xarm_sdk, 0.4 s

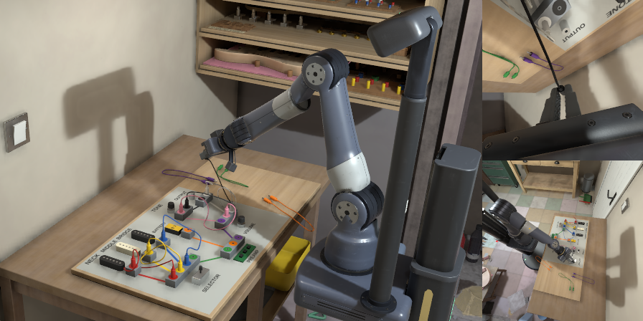R 592 -142 170, 70 -30 -64, 43 90 5, 11. Base. Camera -272 1505 1035, 37 -82 -43, -90 -43 5
arm.set_servo_cartesian([591.5, -142.1, 170.0, 176.0, 49.8, 151.5])
arm.set_gripper_position(83)
base.move(0.0, 0.0, 0.0)

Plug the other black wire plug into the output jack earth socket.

arm.set_servo_cartesian([585.1, -136.9, 170.2, 175.5, 48.9, 146.4])
arm.set_gripper_position(1)
